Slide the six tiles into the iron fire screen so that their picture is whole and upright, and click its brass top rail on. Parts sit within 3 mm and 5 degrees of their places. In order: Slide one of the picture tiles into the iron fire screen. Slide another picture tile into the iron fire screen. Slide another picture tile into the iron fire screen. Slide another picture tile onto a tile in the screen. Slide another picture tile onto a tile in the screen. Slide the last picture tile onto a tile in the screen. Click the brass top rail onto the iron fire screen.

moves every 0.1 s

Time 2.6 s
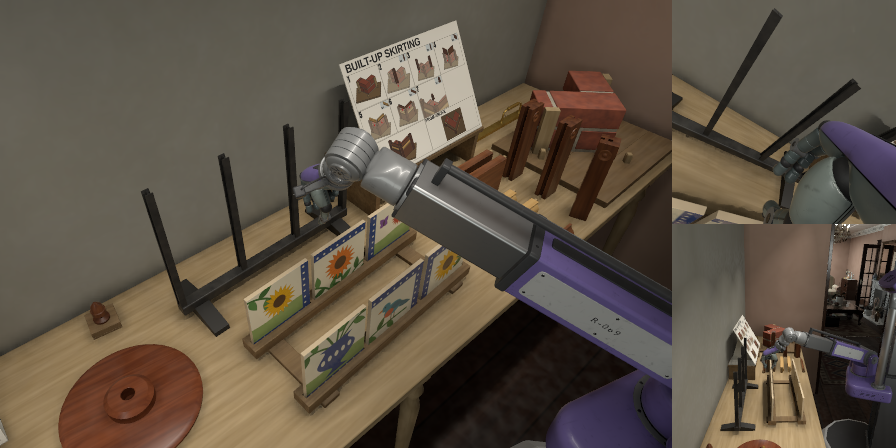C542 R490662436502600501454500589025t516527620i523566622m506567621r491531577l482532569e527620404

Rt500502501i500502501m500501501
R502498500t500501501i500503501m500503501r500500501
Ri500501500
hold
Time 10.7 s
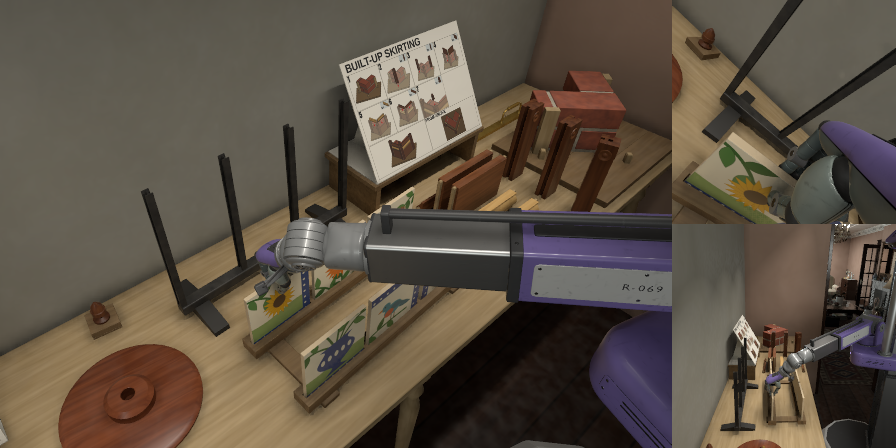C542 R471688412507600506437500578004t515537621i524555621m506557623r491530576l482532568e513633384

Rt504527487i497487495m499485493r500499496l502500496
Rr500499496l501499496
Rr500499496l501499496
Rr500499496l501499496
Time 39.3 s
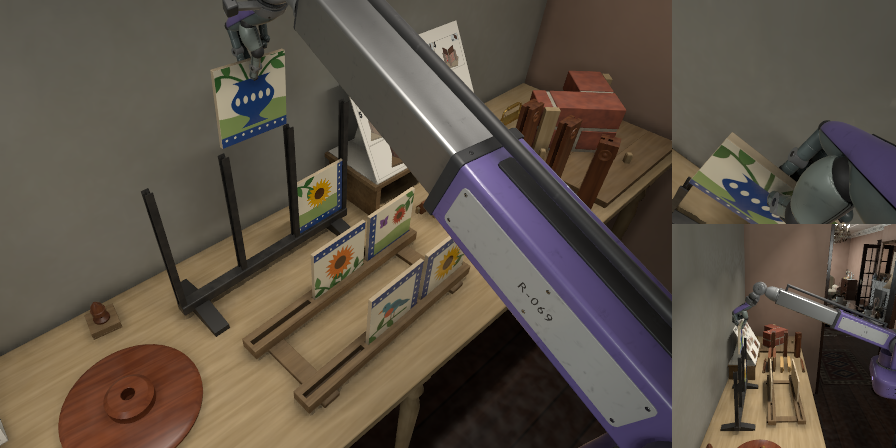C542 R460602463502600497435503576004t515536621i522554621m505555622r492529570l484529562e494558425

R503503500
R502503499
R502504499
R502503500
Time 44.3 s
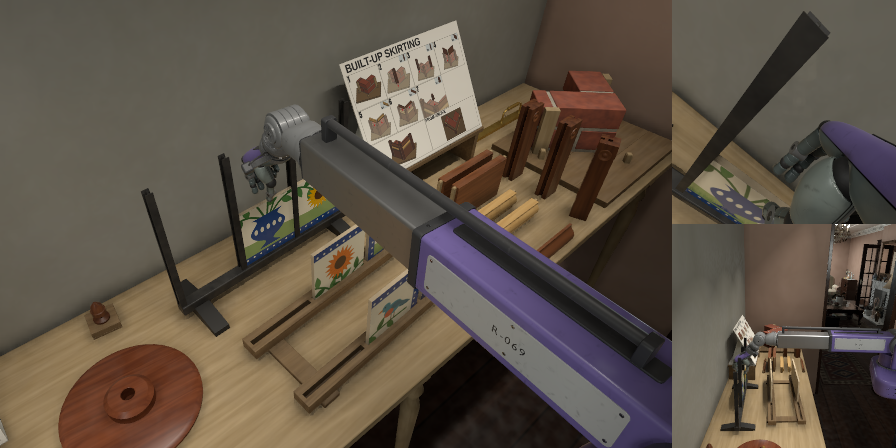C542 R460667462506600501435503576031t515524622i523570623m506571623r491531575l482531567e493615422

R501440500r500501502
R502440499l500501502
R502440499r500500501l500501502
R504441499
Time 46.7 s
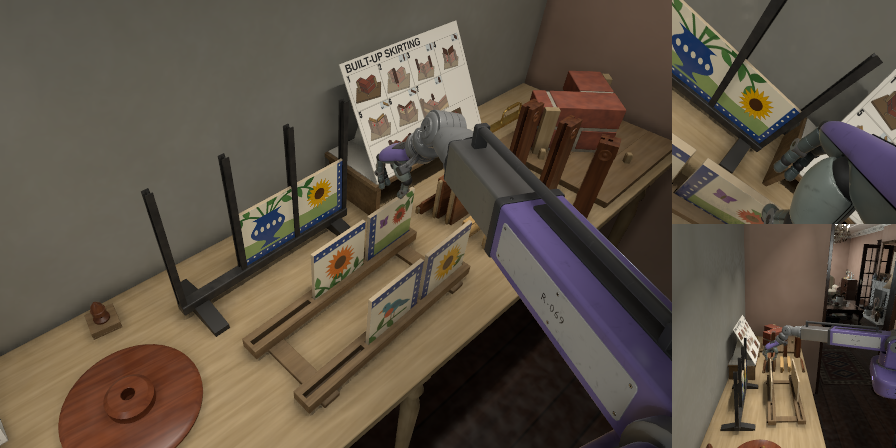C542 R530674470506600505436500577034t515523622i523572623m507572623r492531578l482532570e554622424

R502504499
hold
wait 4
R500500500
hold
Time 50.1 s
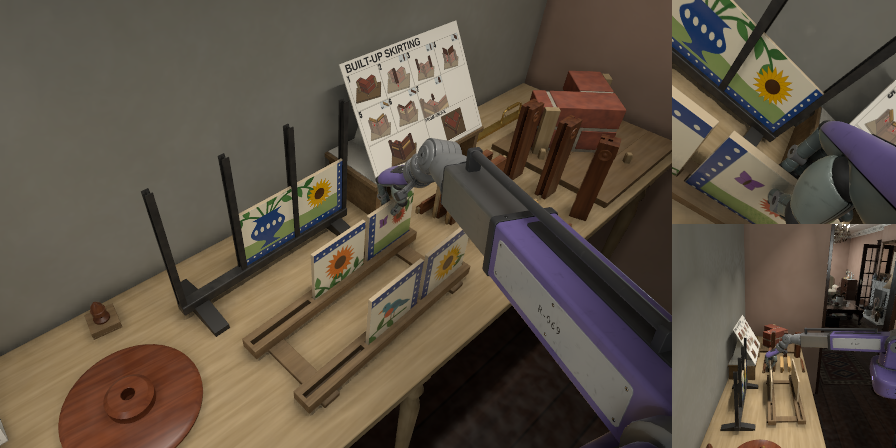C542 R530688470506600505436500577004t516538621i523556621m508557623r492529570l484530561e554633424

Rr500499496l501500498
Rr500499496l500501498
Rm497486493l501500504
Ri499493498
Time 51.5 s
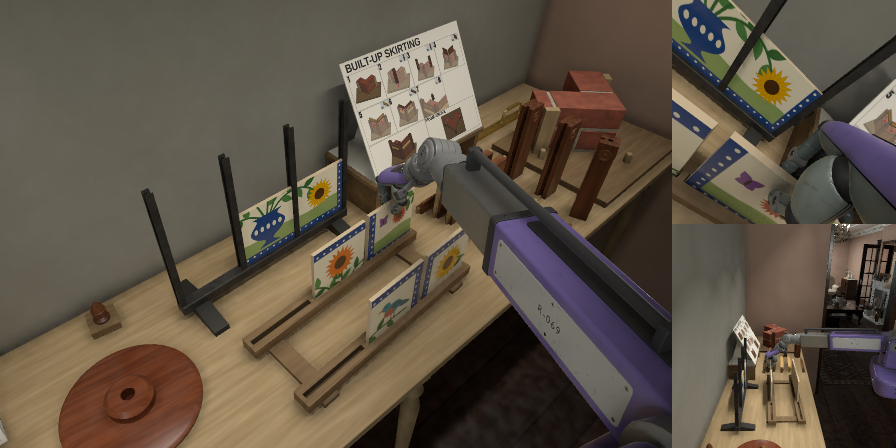C542 R530687470506600505437500577004t515538621i523556622m506557623r493528568l483529562e554633424

R500469499
R498456498
R492447498
R483445498
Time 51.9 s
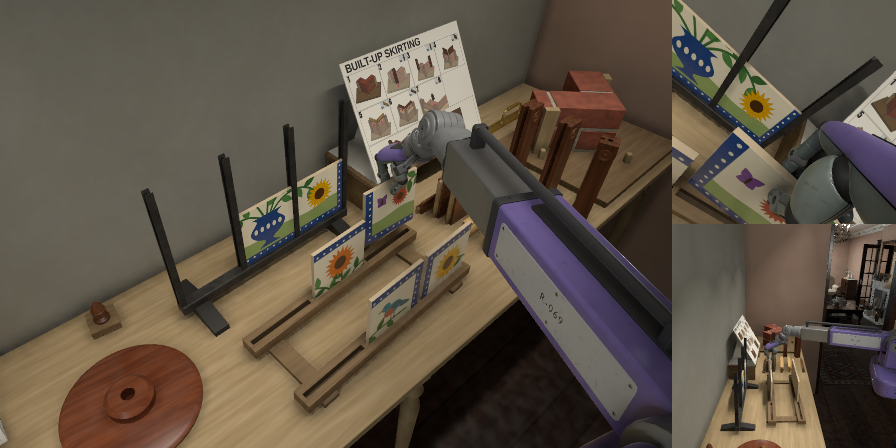C542 R528670469506600505437500578004t516538621i523557622m506557623r493528568l483529562e553620423

R471448496501499501500
R462453494
R456459491
R453461489500499501500
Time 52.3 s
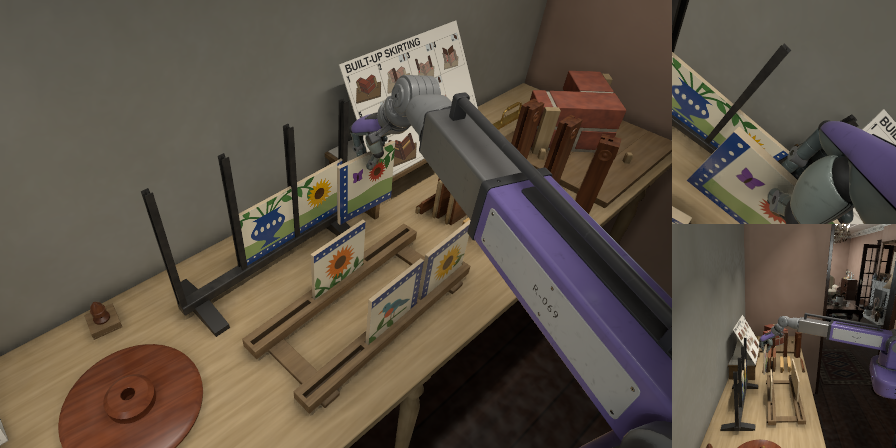C542 R513653467506600506436499577004t516538621i523557622m506557623r493528568l483529562e541605421

R454462486500499502500
R456460484500498502500
R457459483
R457459484499498502500
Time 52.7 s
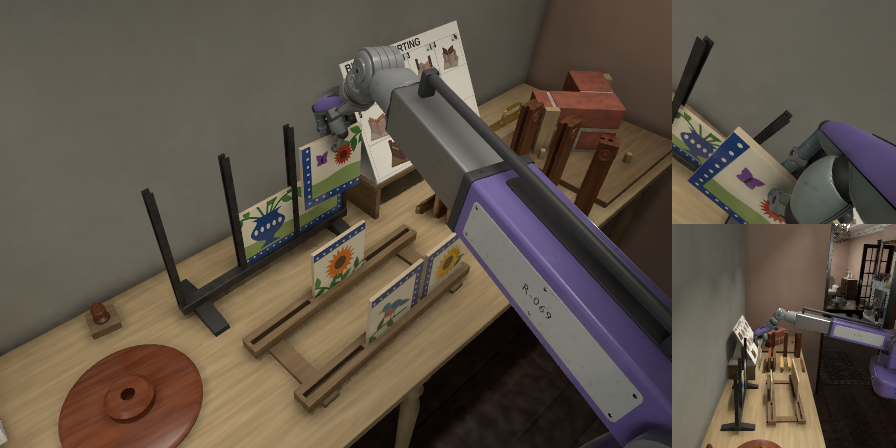C542 R495638461504600506435498576004t516538621i523557622m506557623r493528568l483529562e527593417

R456461484
R456462485
R455462484500498501500
R455461483499498502500
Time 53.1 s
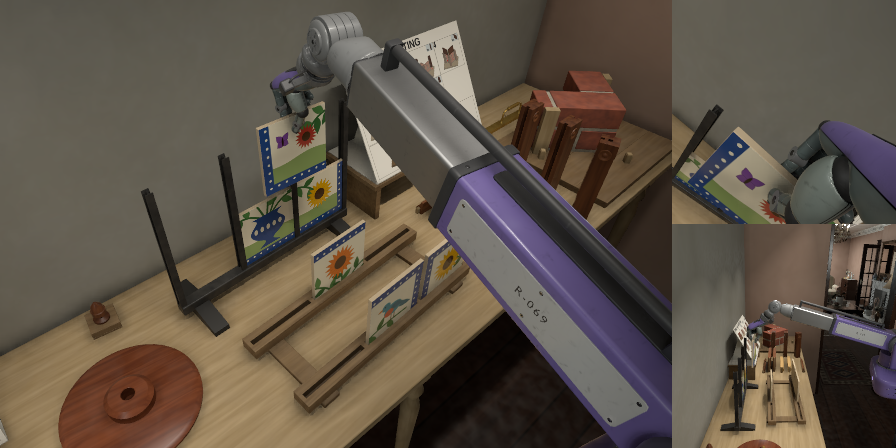C542 R476623455503600506433498574004t516538621i523557622m506557623r493528568l483529562e512580414

R458460479499498501500
R461459477499498501500
R464459474499497501500
R464459473498497500500
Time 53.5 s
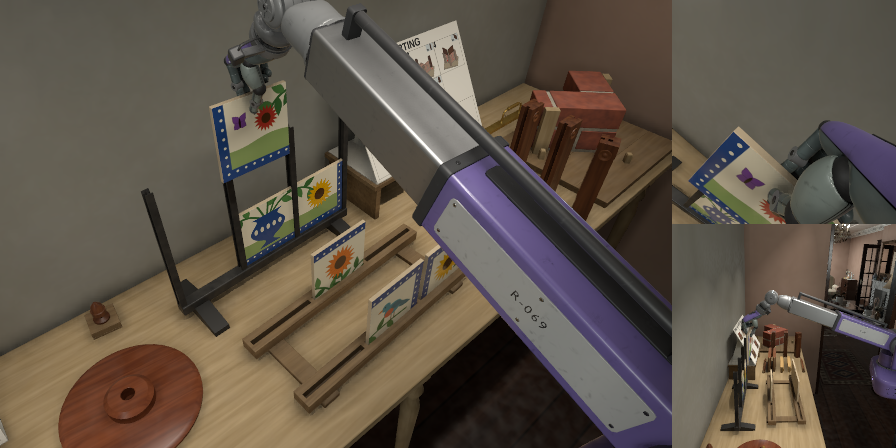C542 R460608445502600504431498572004t516538621i523557622m506557623r493528568l483529562e498567408

R461463475498497501500
R457468477499497501500
R458477483499497502500
R460485487499498502500
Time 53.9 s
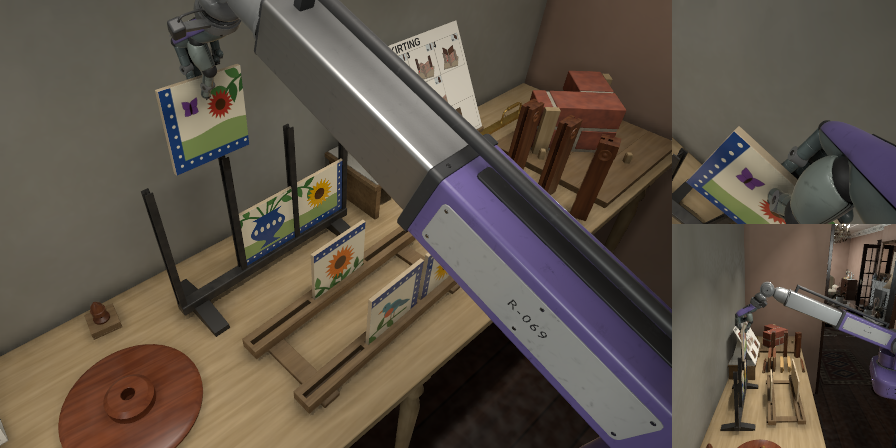C542 R443597437501600502428499569004t516538621i523557622m506557623r493528568l483529562e483556403

R467493492499498502500
R473498494500498502500
R484502497500499502500
R493504498
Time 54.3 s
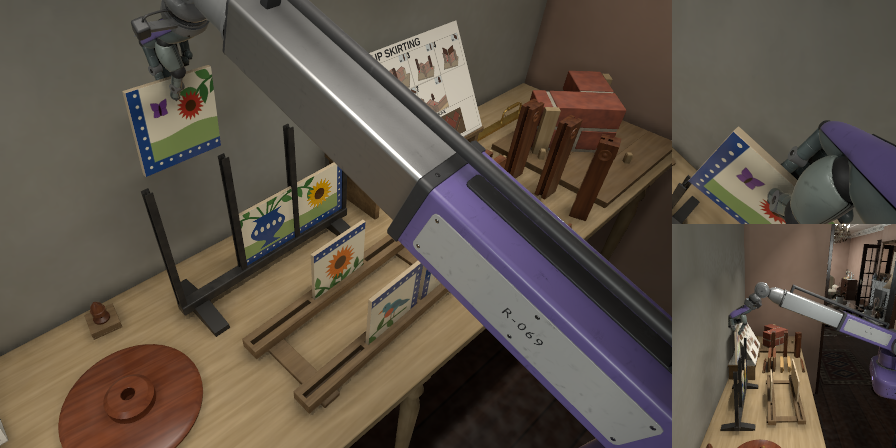C542 R433597436499600502427498568004t516538621i523557622m506556623r493528568l483529562e474555402

R499504499
R501503500
R501501500
R502500499
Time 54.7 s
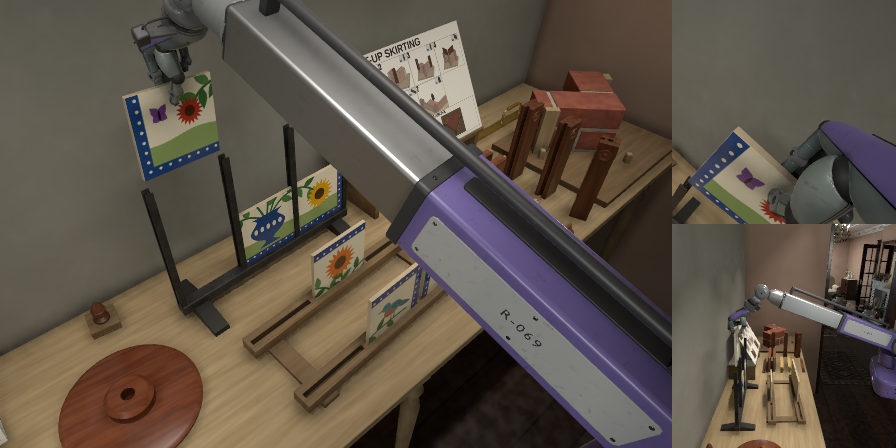C542 R432599436499600502427498568004t516538621i523557622m506556623r493528568l483529562e473558402

R502499499
hold
hold
hold
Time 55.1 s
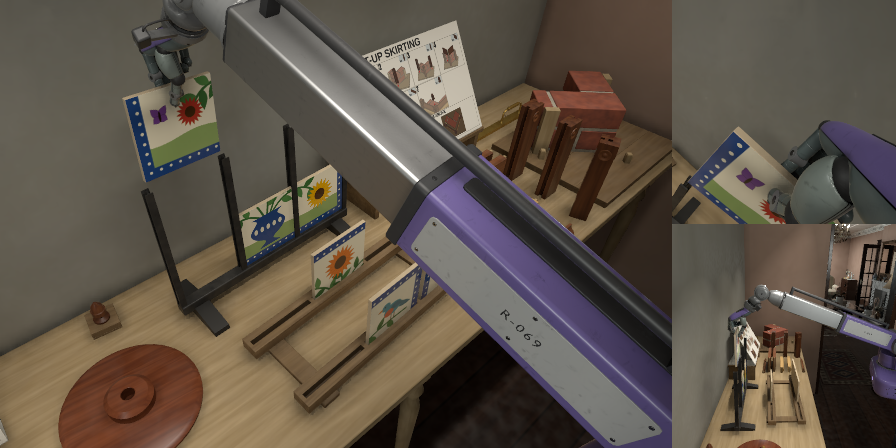C542 R432600436499600502427498568004t516538621i523557622m506556623r493528568l483529562e474558402

hold
hold
R503497499
hold
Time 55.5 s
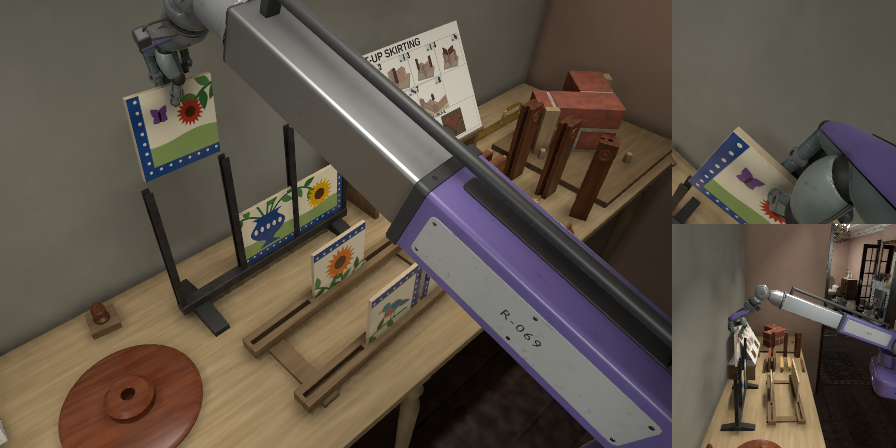C542 R433600436499600502427498568004t516538621i523557622m506556623r493528568l483529562e474558402

hold
hold
hold
R502500499500501501500
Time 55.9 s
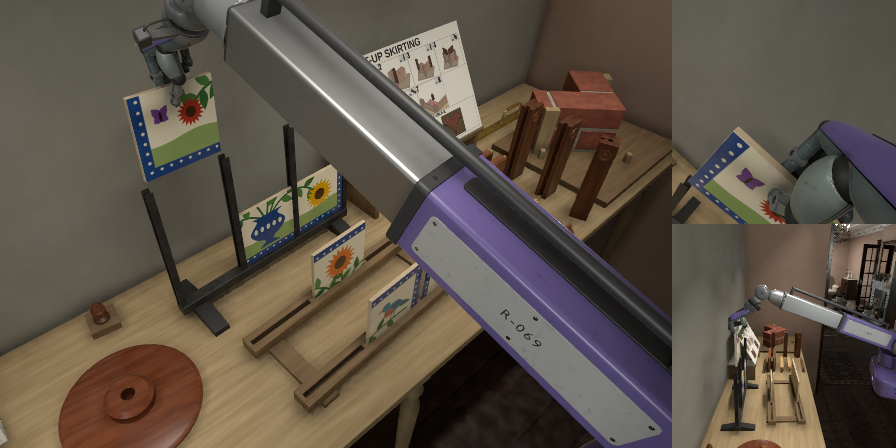C542 R433600435499600502427498568004t516538621i523557622m506556623r493528568l483529562e474558402

R502502499501502502500
R502504499501503502500
R501503499
R501503499
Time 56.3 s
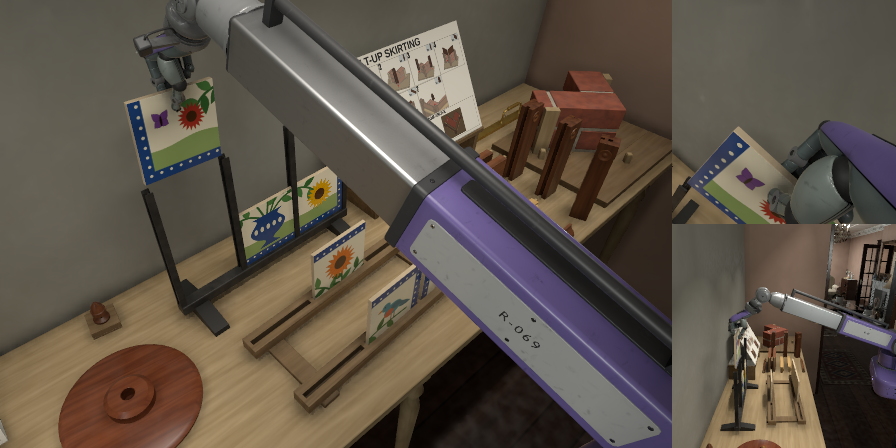C542 R432602435497600503429496570004t516538621i523557622m506556623r493528568l483529562e474560401

R502503500
R502504500
R503504500
R503503501
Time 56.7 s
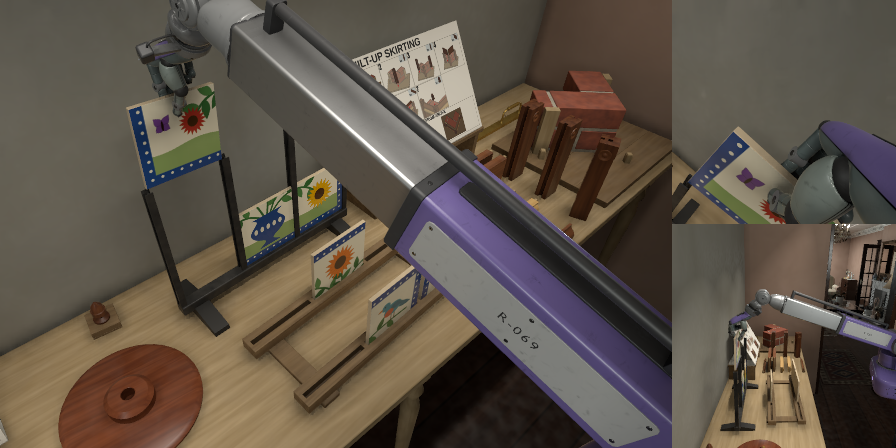C542 R433605436497600503429496570004t516538621i523557622m506556623r493528568l483529562e474563401

R503502500501501500500
R502503499501501499500
R500503498502500499500
R500503498
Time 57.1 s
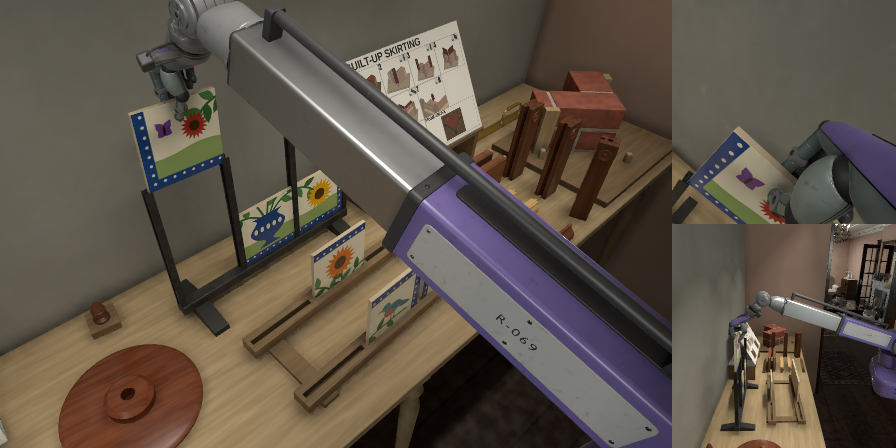C542 R433607436498600505429495571004t516538621i523557622m506556623r493528568l483529562e474565400

R499502497501500499500
R499502497501500498500
R499503497502500498500
R500503497
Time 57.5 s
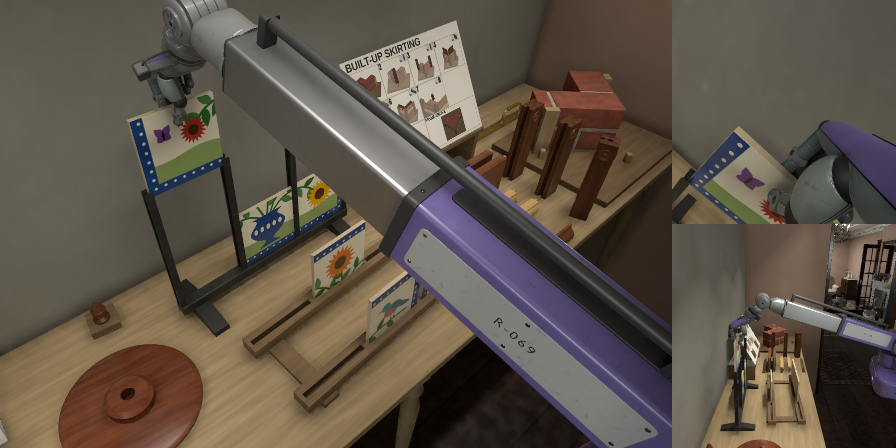C542 R432609435500600506429496571004t516538621i523557622m506556623r493528568l483529562e472566399

R500501497
hold
hold
hold
R502504500
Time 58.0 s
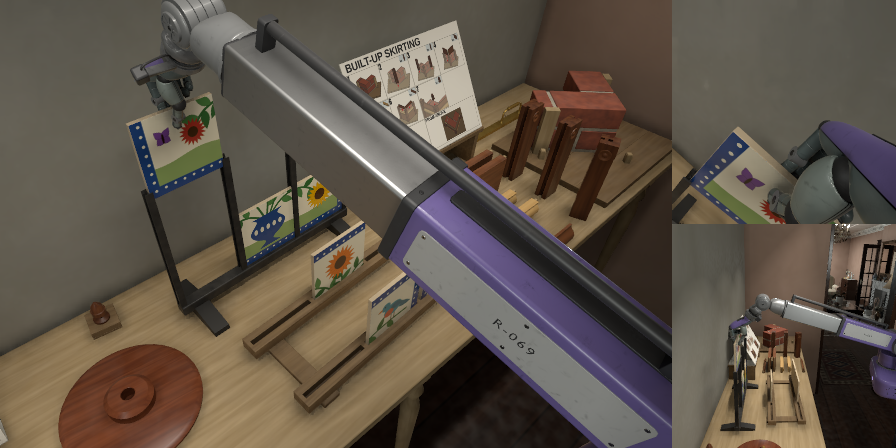C542 R431610435500600507429496571004t516538621i523557622m506556623r493528568l483529562e472567398

R502512500
R502525499
R501534499
R501545499
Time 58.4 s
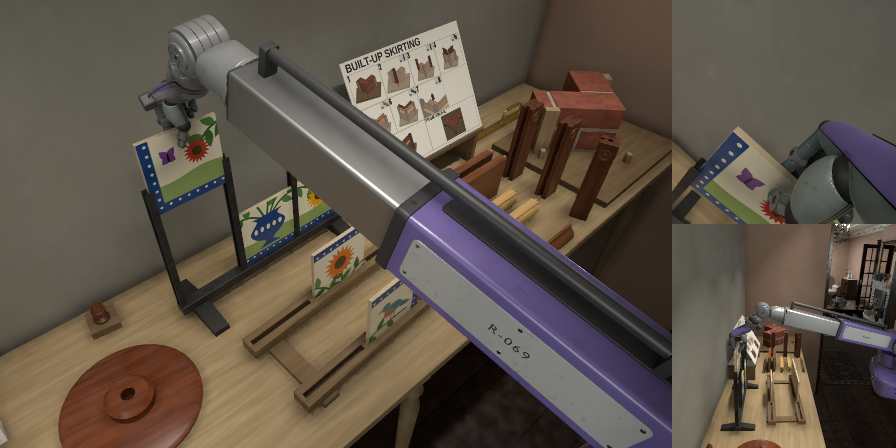C542 R431621435500600506429496571004t516538621i523557622m506556623r493528568l483529562e472575398

R502551499
R502556499
R502556499
R502555499
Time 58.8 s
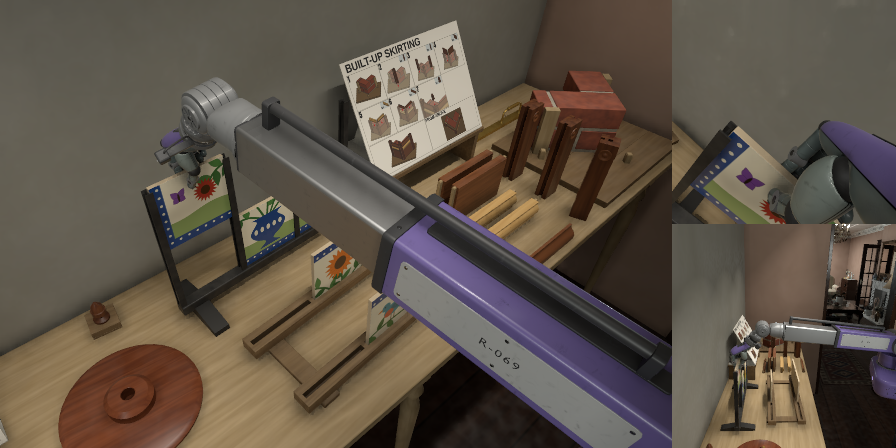C542 R432644435501600506429496571004t516538621i523557622m506556623r493528568l483529562e473595397

R502555499
R501554499
R501552499
R502546499
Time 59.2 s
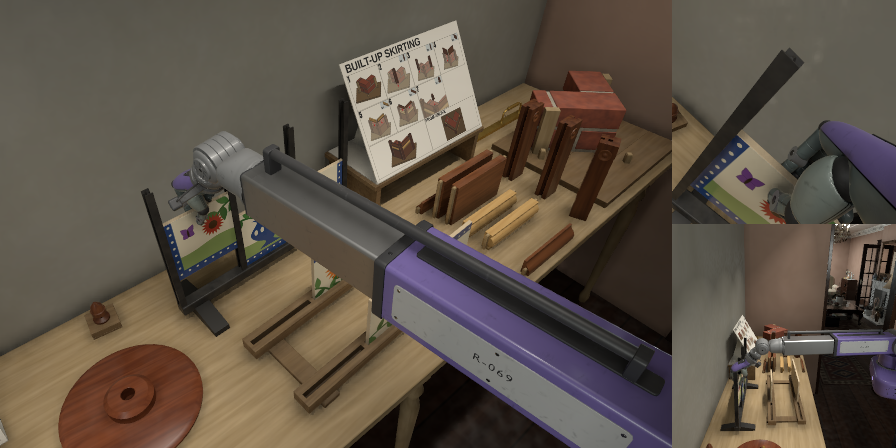C542 R432666435501600506429496571004t516538621i523557622m506556623r493528568l483529562e473614397

R502540499
R502533500
R501525500
R501516499
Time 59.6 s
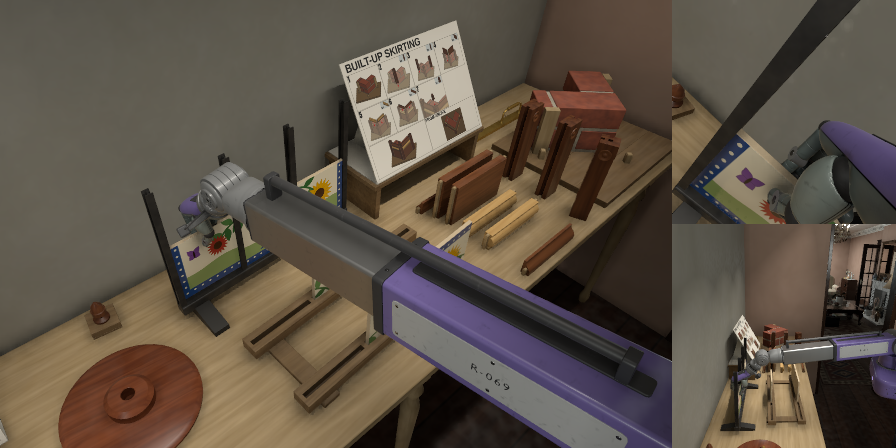C542 R432680435500600506429496571004t516538621i523557622m506556623r493528568l483529562e473627397

R501509499
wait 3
R501499500t501513495i499496499m500493497r500500499l500500501
Rt499500500i499500500m500500501r500500499l500500499
R502498499t500499500i500501500m500501500r499500500l501500500
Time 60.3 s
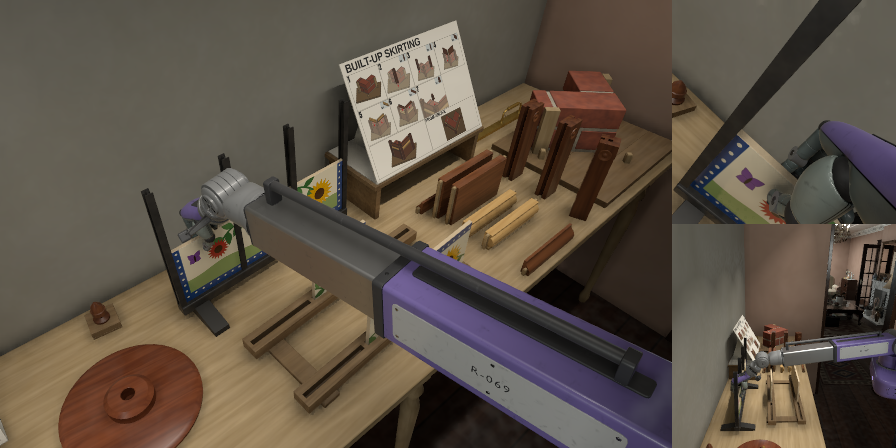C542 R432682435500600507429496571006t516537621i522558622m506557624r493528568l483529562e472629398

Rr499500500l501500500
Rt500500499i501501500m500501499r500500501
R501497500t500499499i500501500m500501499r501500500
R501491500t500495500i500505501m500505500r501500500l501500501
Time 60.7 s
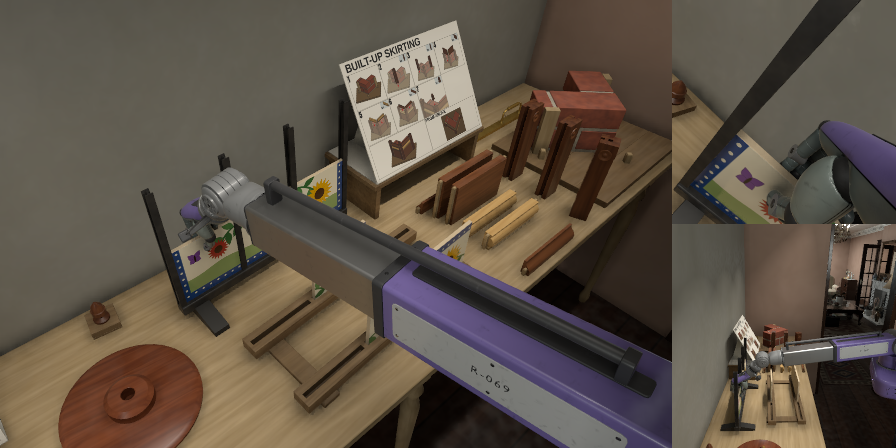C542 R432681435500600507429496571009t516536621i523560622m506559623r493528569l483529562e473629397

R501483499t500491501i500508501m500509500r499501503l500501503
R501472499t499489501i500511501m500511500l500502506
R501462499t499491501m500509500r498503506
R501451500i501505500r499502505
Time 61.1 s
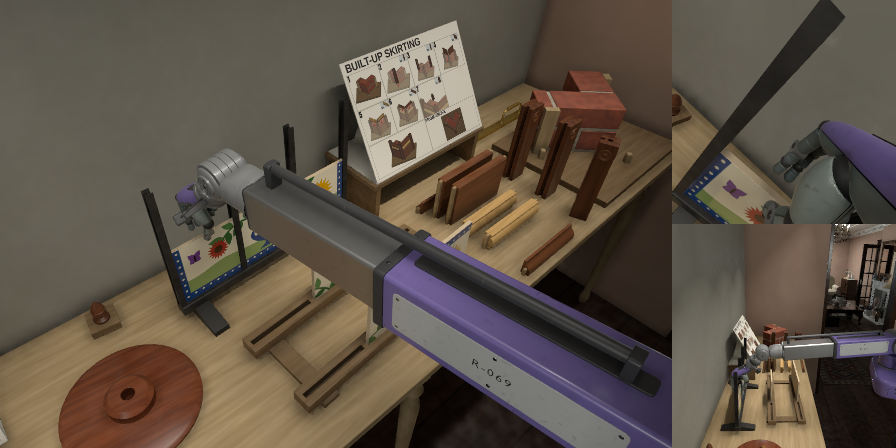C542 R432669434500600507429496571031t515525622i523570623m506571623r492530574l482530567e473621397

R501444500r499502504
R501441500l500501502
R502441499
R502440499r500500501
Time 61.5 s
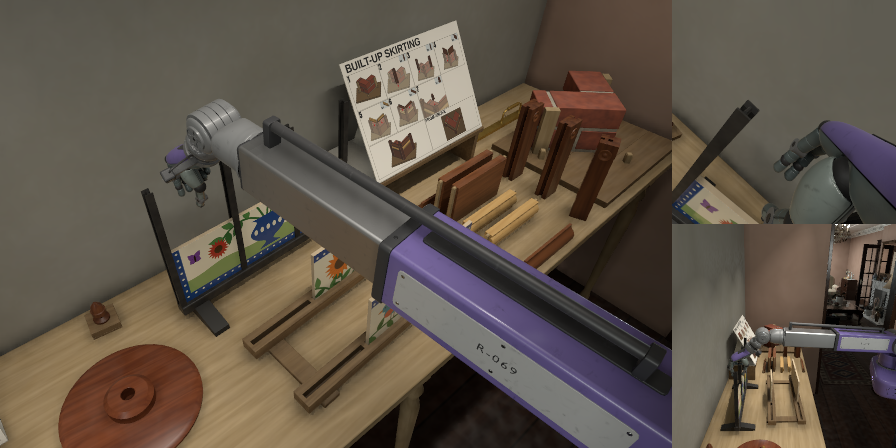C542 R432647434500600507429495571034t515523622i524572623m506572623r491531578l482531569e473602397

R504441500l500501502
R516450499
R531462498
R547477497499501500500l500501501
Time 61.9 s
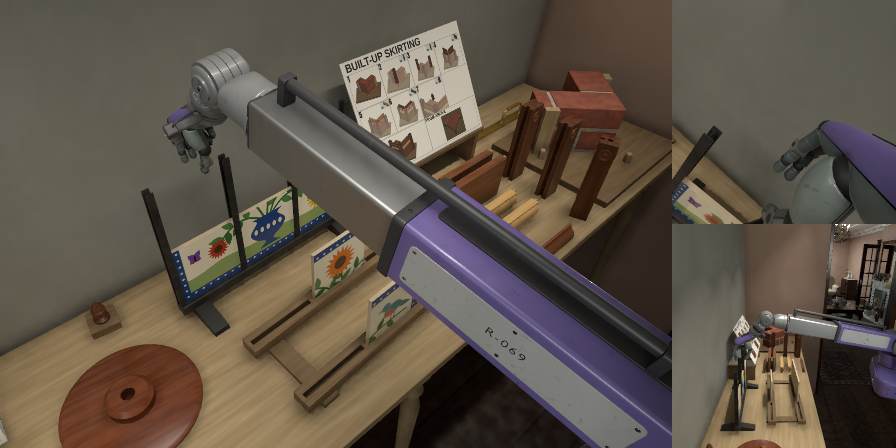C542 R439629434500600507429495571034t515523622i524572623m506572623r491531578l482532570e478585397

R555490497
R559501498499501501500
R558508500499501501500
R557515502499502500500
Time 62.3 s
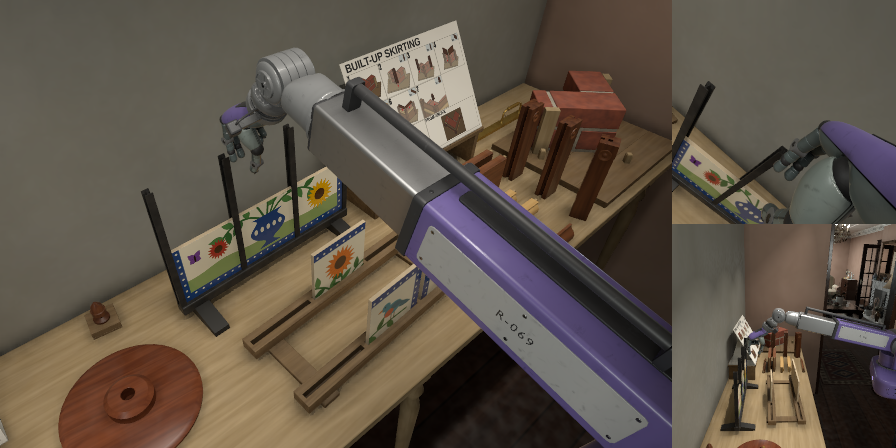C542 R462630434499600505431495572034t515523622i524572623m506572623r491531578l482532570e498585395

R556519503498502500500
R555522504
R555524504
R554524504499501499500
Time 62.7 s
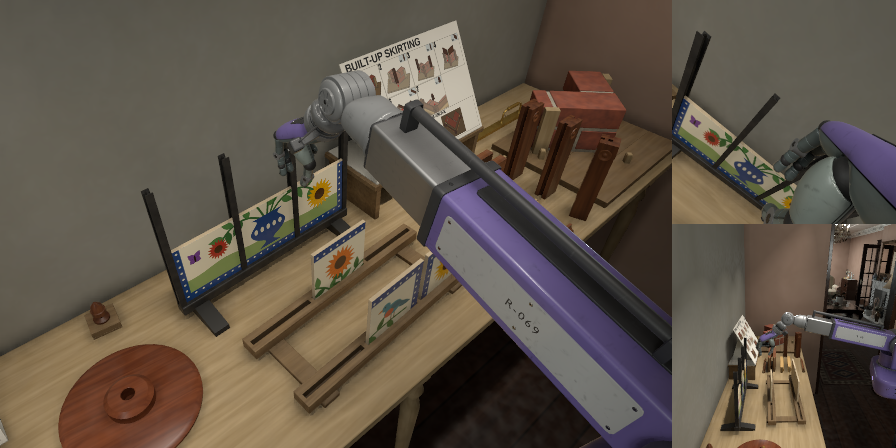C542 R483639435498600504432496573034t515523622i524572623m506572623r491531578l482532570e517592395

R554523504498502499500
R555522504
R555521504499501500500
R555521503499501500500
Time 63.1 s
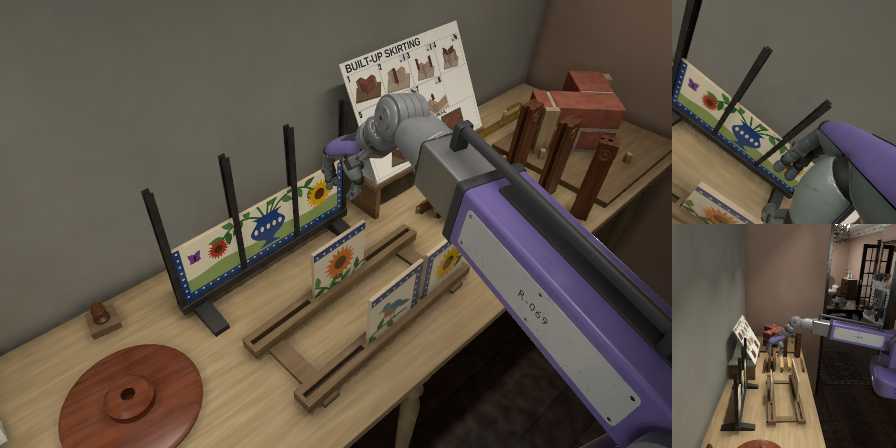C542 R504648437498600502433497574034t515523622i524572623m506572623r491531578l482532570e535600395

R555522503499502500500
R555523504499502500500
R554523504499501500500
R553523504498501500500
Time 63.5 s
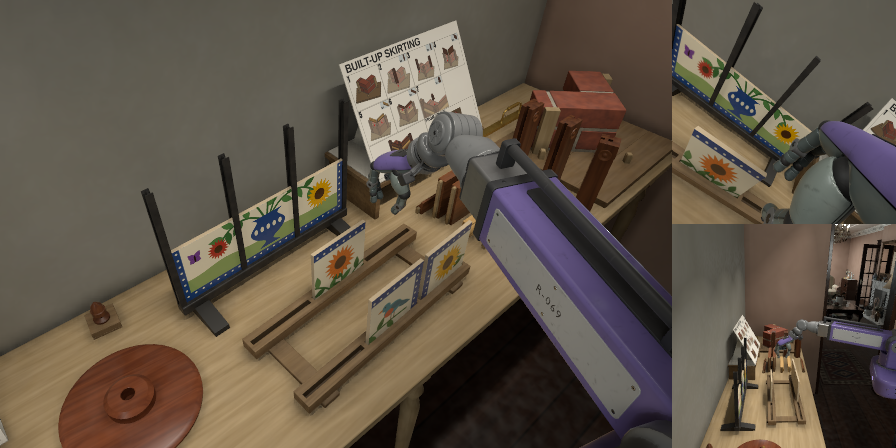C542 R526658438498600501434498575034t515523622i524572623m506572623r491531578l482532570e553608395

R553522504
R553522504499502500500
R552521503
R547520503499501499500
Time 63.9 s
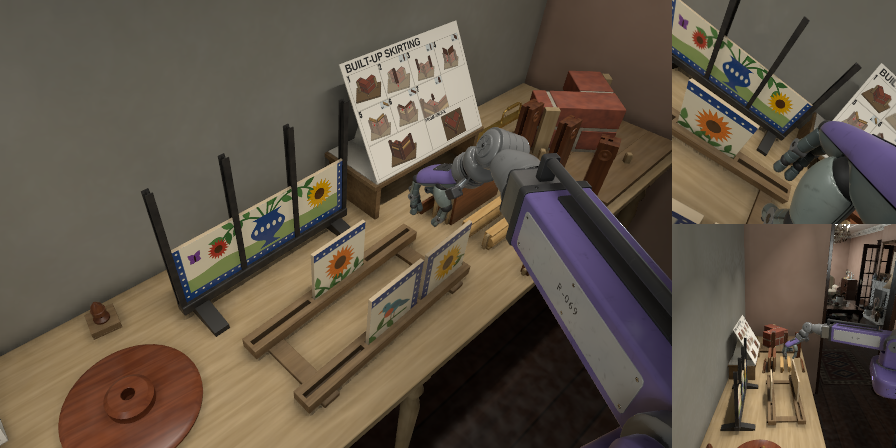C542 R546667440497600499436499577034t515523622i524572623m506572623r491531578l482532570e570615396

R540518503499501499500
R530516502
R523515501499501500500
R514511500
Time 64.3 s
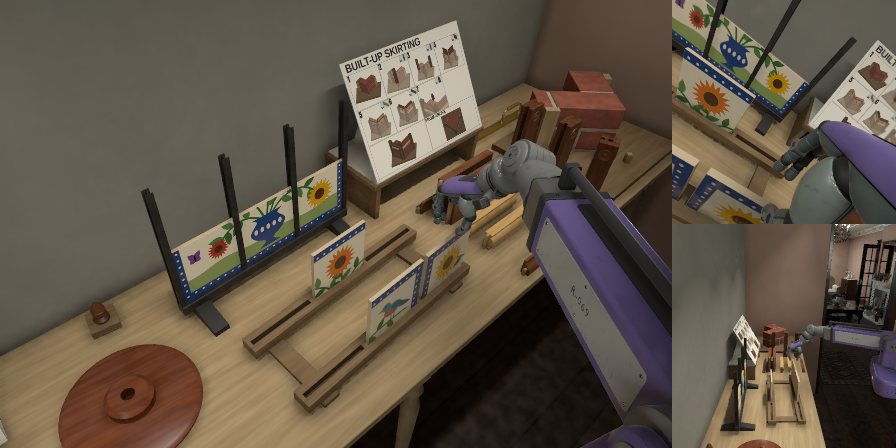C542 R558673441497600498437500577034t515523622i524572623m506572623r491531578l482532570e580620398

R507508500
R503505500
hold
hold
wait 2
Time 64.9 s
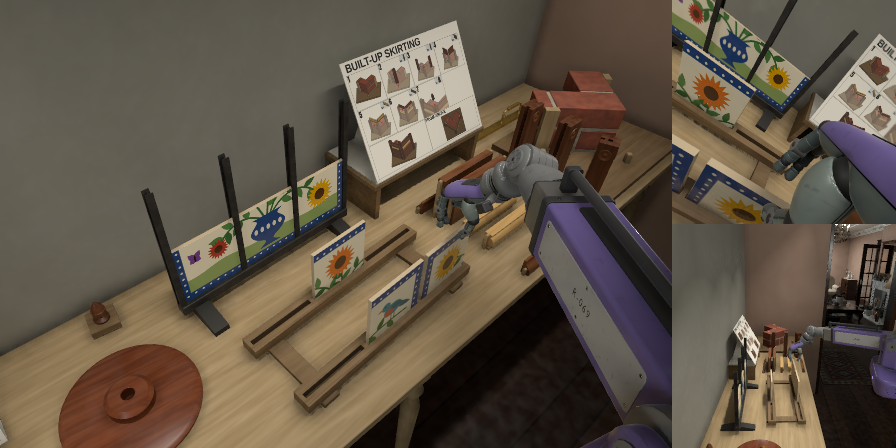C542 R559675441497600498437500578034t515523622i524572623m506572623r491531578l482532570e582622398

hold
R499499500
R499500500
hold
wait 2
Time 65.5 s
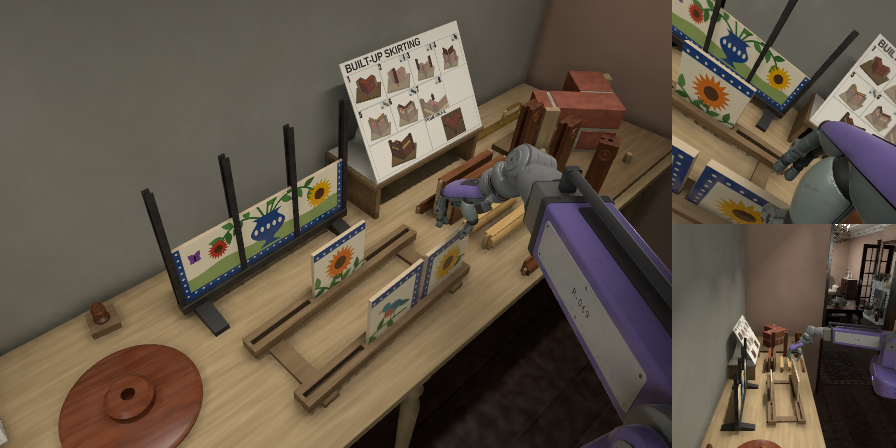C542 R558675441497600498437500578034t515523622i524572623m506572623r491531578l482532570e581623398

R500504499t500504500i500494500m500496500
R500510499t500505500i500493500m500494500
R500517499t500505500i500492500m500494500
R501522499t500505500i500492499m500494500
